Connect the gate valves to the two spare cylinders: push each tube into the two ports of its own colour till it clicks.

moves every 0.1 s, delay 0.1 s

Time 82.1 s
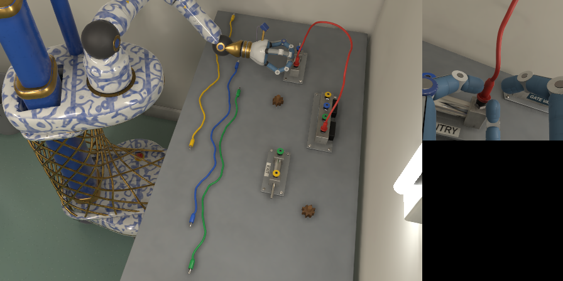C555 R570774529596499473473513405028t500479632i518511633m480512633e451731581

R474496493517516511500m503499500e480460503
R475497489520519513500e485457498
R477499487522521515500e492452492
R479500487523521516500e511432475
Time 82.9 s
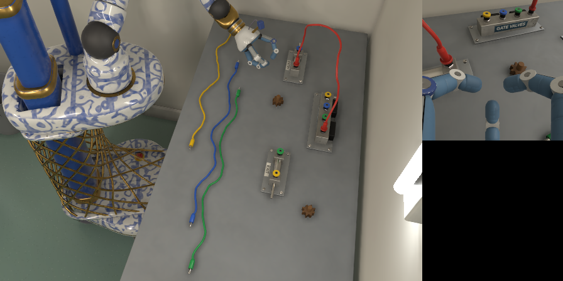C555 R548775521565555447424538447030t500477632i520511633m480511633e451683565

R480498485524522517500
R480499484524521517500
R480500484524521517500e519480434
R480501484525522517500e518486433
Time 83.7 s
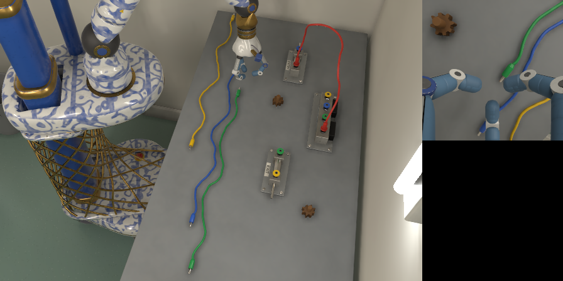C555 R529777509503598481402507521029t500477632i520511633m480511633e467662509

R490517491513512509500e514515452
R494519494509507505500e512515468
R497518497505503503500e510513480
R499513499e507509489
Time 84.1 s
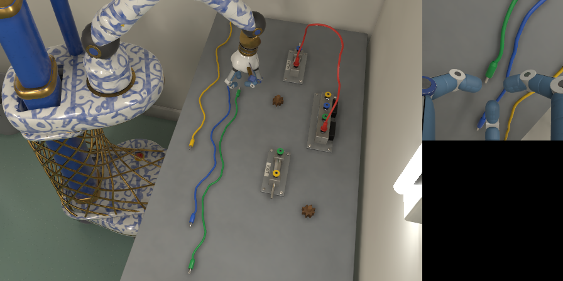C555 R524783506489599501408490537029t500477632i520511633m480511633e472667489

R500507500
hold
hold
R498507499500501500500e502503494
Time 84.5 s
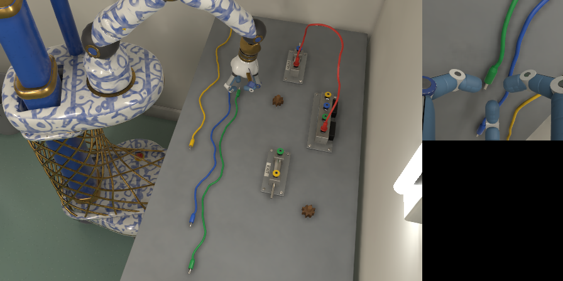C555 R524787506488599503408488537029t500477632i520511633m480511633e474669487

R496514498500502499500e505507489
R495520497e507510488
R496520497e508512489
R496517499500501500500e507511491
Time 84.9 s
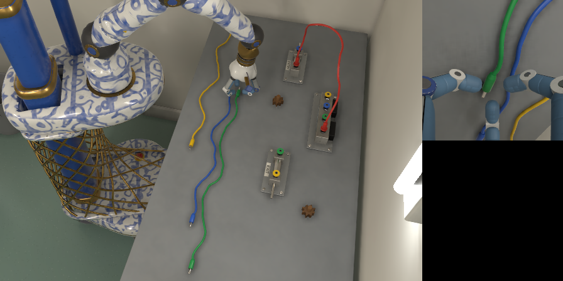C555 R522792505489599503409489539029t500477632i520511633m480511633e476672483

R498510500e504507493
R499504500
Rt500500501
hold
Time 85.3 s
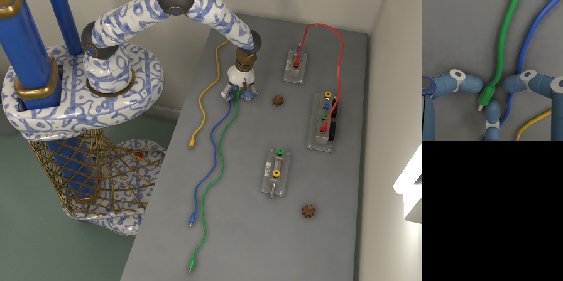C555 R522796505489599503409489540029t500478632i520511632m480511633e478675480

Ri499500501
Rt500499502
R500502500
R500502500500499500500t500501502i498499501m503499500e501503495
Rt500504501i496498500m504498500
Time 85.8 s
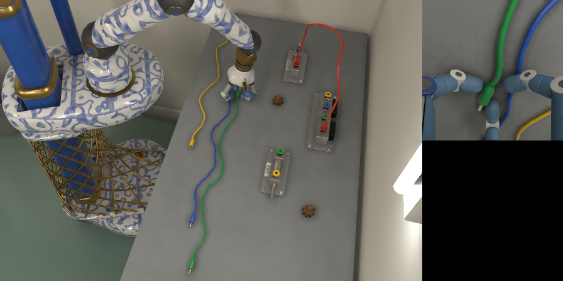C555 R522796505489599503409489540029t500478632i520511632m480511633e478675480

Ri496497500m504498500
Rt500503500i499498500m504497500
Rt500498500i501500500m504497500
Rm505497499
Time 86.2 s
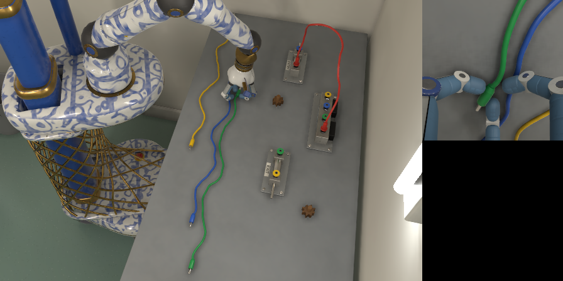C555 R521796504489599502409489539022t500482632i518511632m484509633e477675479

Rm505497500
Rm505497500
R500501500i501500501m504497500
Rm505497499
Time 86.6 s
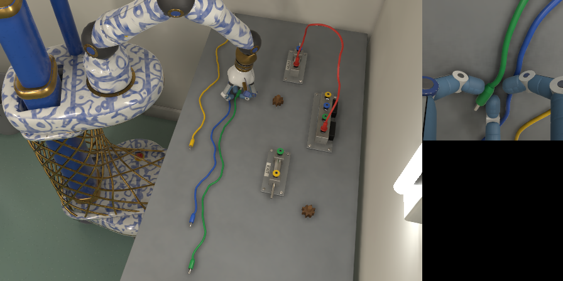C555 R521796504489599502409489539020t500481631i518511631m489507633e478675479

Rm505496499
Rm505496499
Rm505496499
Rm505496499
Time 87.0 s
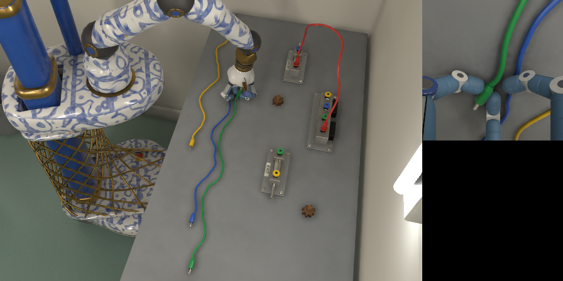C555 R521796505489599503409489539018t500480632i519511632m493505634e477675479

Rm505496499
Rm505496499
Rt500503499i497498499m504496496
Rt500509496i490494494m510492489
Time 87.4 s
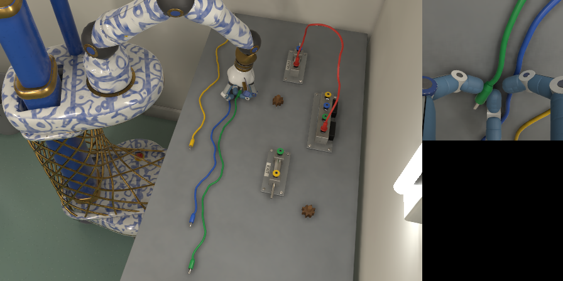C555 R521796505489599503409489539016t500479632i519511632m496504634e477675479

Rt500514492i483490488m516488482
Rt500515492i484491489m516487482
Rt500514492m514487485
hold
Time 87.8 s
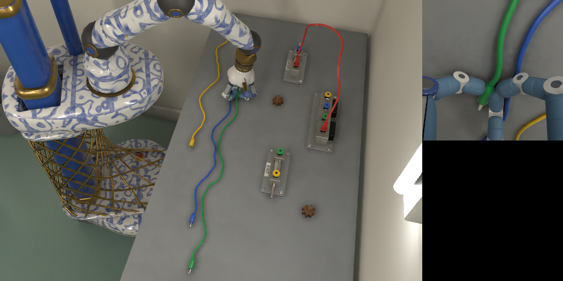C555 R521797504489599503409489539009t500482631i513506629m501504630e478675479

hold
hold
R500495500
R500489500e495497495
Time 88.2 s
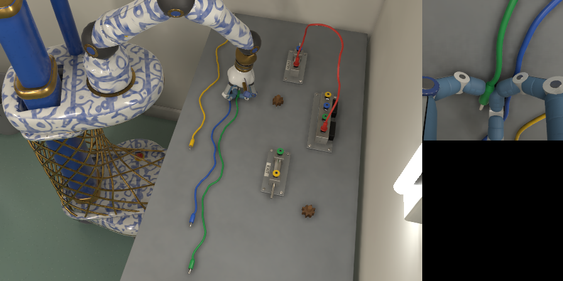C555 R521797504489599503409489539008t500482631i513506629m502504630e478675479

R502482499499499499500e492494493
R505477497497497498500
R510474495493493496500
R515475493489490494500
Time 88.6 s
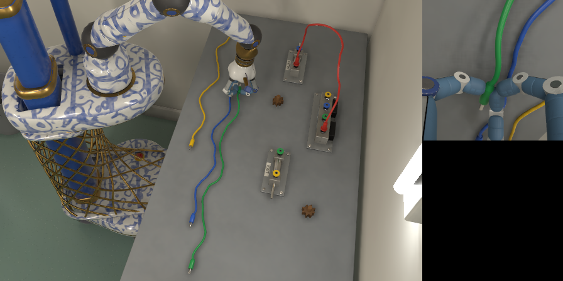C555 R522790504491600501408491537009t500482631i513506629m502504630e474672478

R522478490484486491500
R526483487480482489500
R529487485478480487500
R530488484477479486500
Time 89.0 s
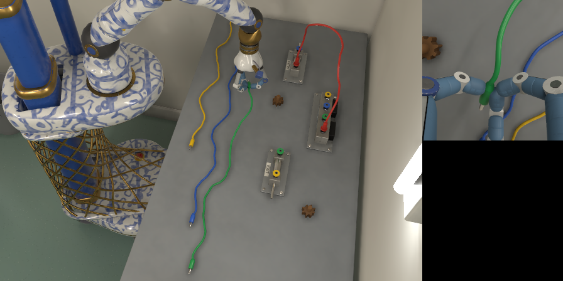C555 R531781499504598479402508519009t500482631i513506629m502504630e472667486

R531488484477479486500
R531489484477478486500
R530490484477478486500
R530490483477478485500
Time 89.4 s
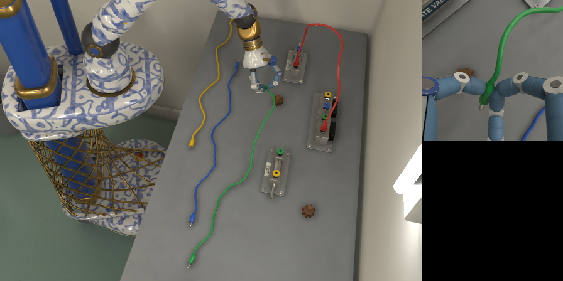C555 R545775491532583454405527483009t500482631i513506629m502504630e472666497

R530490484477479485500e509509509
R530490484477479486500
R531490483477478486500
R530491482477478486500
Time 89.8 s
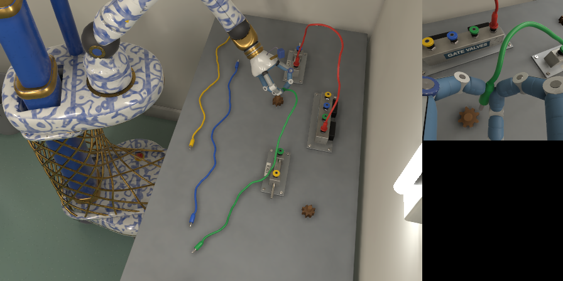C555 R558770483561557445422532446009t500482631i513506629m502504630e475668501

R530491482477478485500
R531491481477478485500
R531493481478479486500
R531495482480481488500
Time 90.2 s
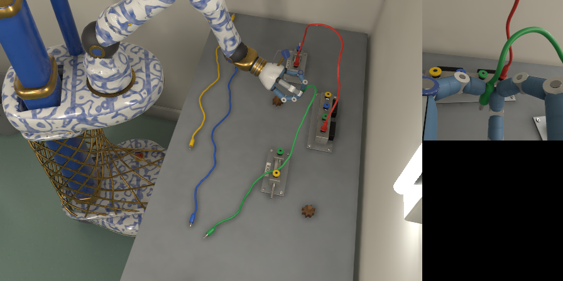C555 R572764475585524454449520417009t500482631i513506629m502504630e483676498

R531501484484484490500
R529506485488488492500
R525510489492492495500
R519512492496496498500
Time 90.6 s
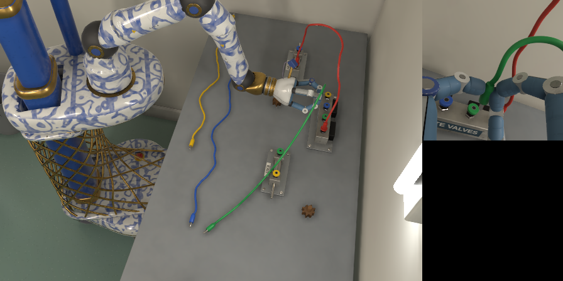C555 R586763469596503471471504404009t500482631i513506629m502504630e490688492

R511510495
R505508497
hold
hold
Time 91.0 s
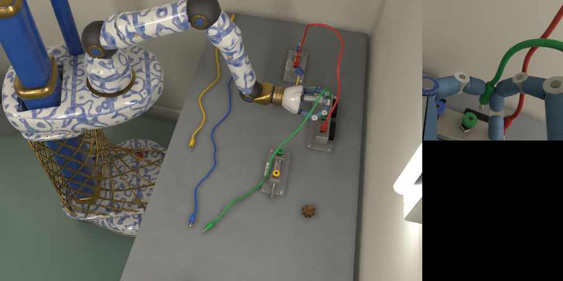C555 R591767467597500474474501403009t500482631i513506629m502504630e494695490

R500500500
hold
hold
hold
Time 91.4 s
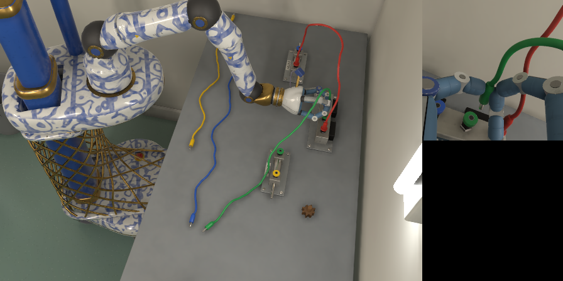C555 R591767467597500474474501403009t500482631i513506629m502504630e494696490

hold
R500504499505500500500
R500508499511500500500
R500510498513500500500
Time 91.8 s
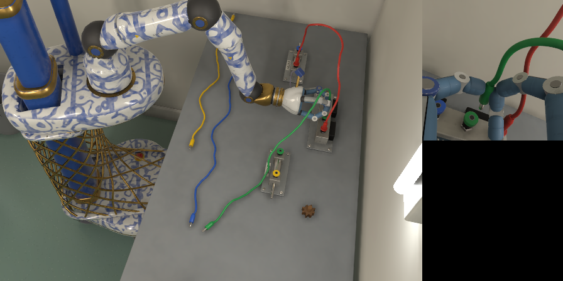C555 R591768467597500474474504403009t500482631i513506629m502504630e494696489

R500510498512500500500
R500508499508500500500
R500506500
R500506500
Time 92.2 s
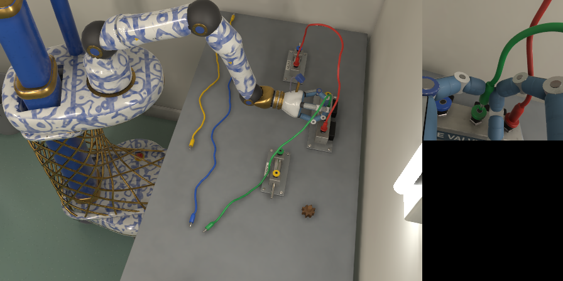C555 R591772466597504474474520405009t500482631i513506629m502504630e494697486

R500507500
hold
R499502500
hold
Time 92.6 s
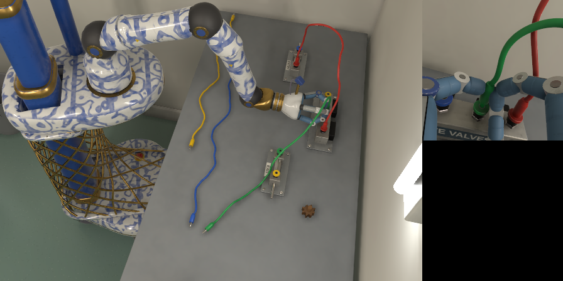C555 R592775466597504474474520406009t500482631i513506629m502504630e495699486

hold
hold
hold
hold
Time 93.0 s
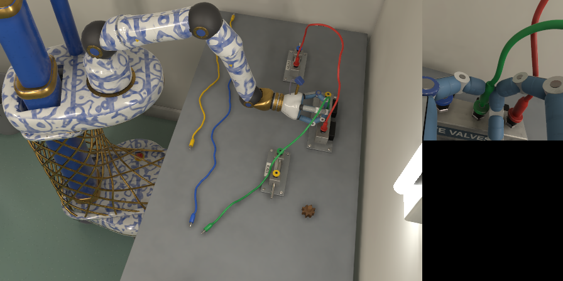C555 R591775466597504475474520406009t500482631i513506629m502504630e495699486

R500503500
R500505500t500520486i479489481m519483474
R500507500t500525480i474487473m523481464
R500509499i473487473m523481464
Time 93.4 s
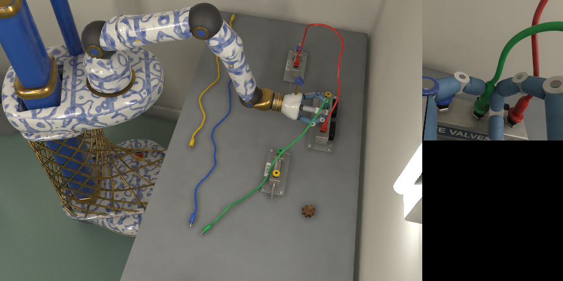C555 R591775466597504475474520406009t500482631i513506629m503504630e495700485

R500510499t500526480i472486472m524480463
R500512499
R500513499t500526479i471486471
R500513499
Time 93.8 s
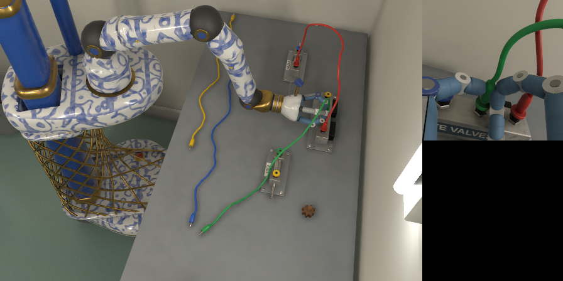C555 R591777466597503475474521406010t500483631i515505630m505504631e495702485

Ri470487470m522481461
hold
hold
hold
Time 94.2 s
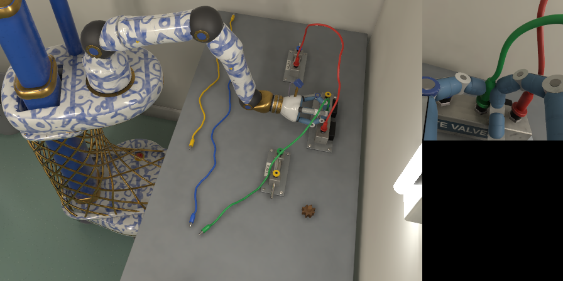C555 R591778466597504475474520406011t500483632i516505630m506503631e496702485

R500506499
R500501499
R500500499
R500499499499500499500t500526480i470486470m521481462
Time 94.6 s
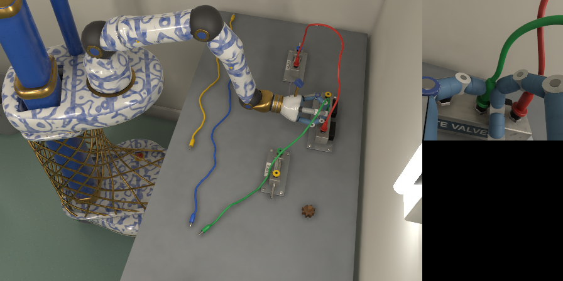C555 R591778467597505475474521406010t500483632i516505631m506503631e495702485

Rt500521485i475489478m515485473
Rt500509495i488496493m497496492
Rt500500501i499502501m482504500
Rt500499501i501503502m479505501
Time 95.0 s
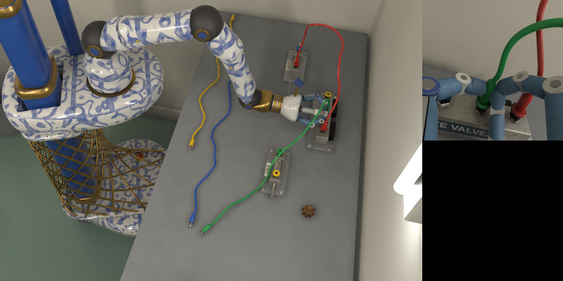C555 R591777466597504474474520406009t500484632i514507630m503505631e495702485

Rt500499501m479505502
Rm480504503
Rm480506506
Rm479505507
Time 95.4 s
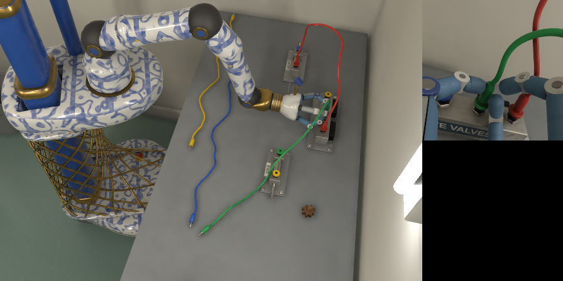C555 R591776466597504474474519405014t500482633i515509632m494508627e495700485

R503504499498499499500m478505507
R503503499495499499500t500501499m477505508
R504501499491500499500m476504508
R504499499488500500500m477505509
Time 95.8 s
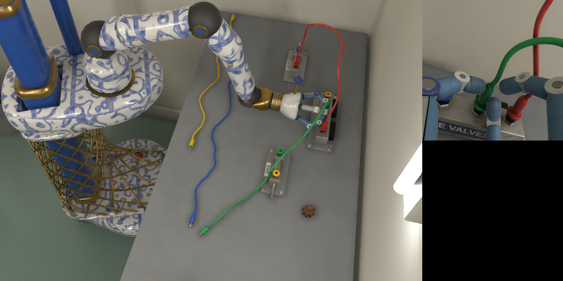C555 R590775467597504474474514404017t500482633i515509632m488508628e495700486

R504497499486499500500
R505496500485499499500m482505508
R504497499488499499500m488504505
R503498499492499499500m493502503
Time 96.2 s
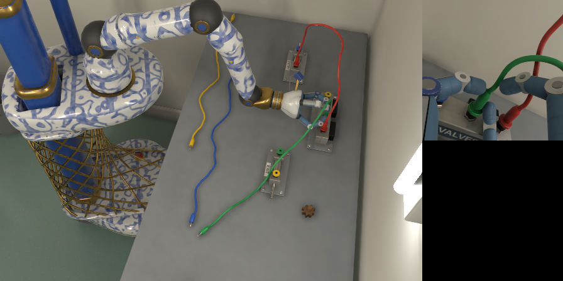C555 R591772467597501474474495404026t500483632i515509632m473510636e495699490

R502499499496500498500i501499501m498500502
Rm502498500
Rm506497499
Rm508497498
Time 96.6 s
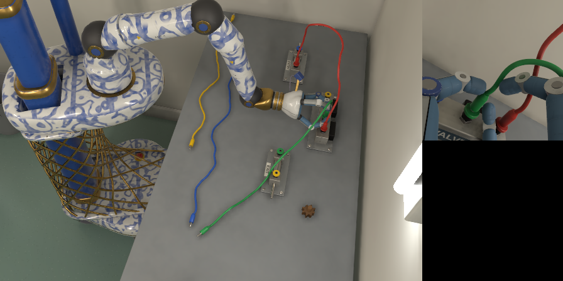C555 R592772467597499474474490404027t500483632i515509632m471511638e496700491

Rm510499497
Rm510500496
Rt500503500i496497500m510498497
Rm508497498
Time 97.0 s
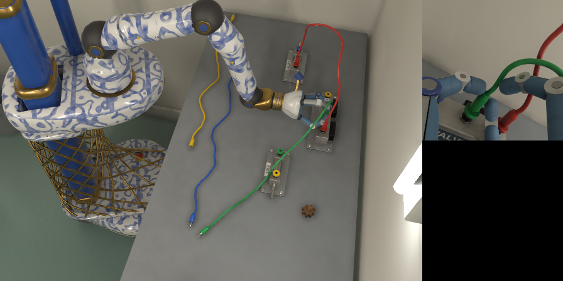C555 R592772467597498474474490404020t500483632i515509633m482509634e496700491

Rt500503500i496497500m506497499
Rt500503500i495497499m505497499
Rt500499500i494497499m500500499
Rt500504497i491495494m507496495
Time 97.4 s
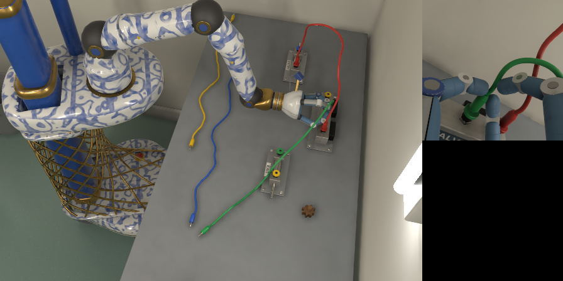C555 R592772467597498474474490404011t500486633i512507634m489507633e496700491

Rt500515489i479488480m520488482
Rt500523481i472483466m528483468
R500502500t500524479i471483464m526484468
R500504500t500523480m525484469
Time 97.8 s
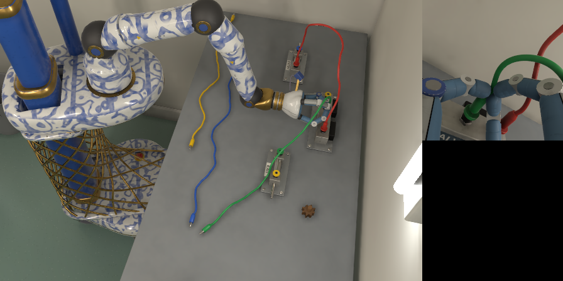C555 R592771467597498474474490404002t500489630i509504631m495505629e496700491

R500507500
R499510500t500523480i471484465m526483469
R499512500
R500513500
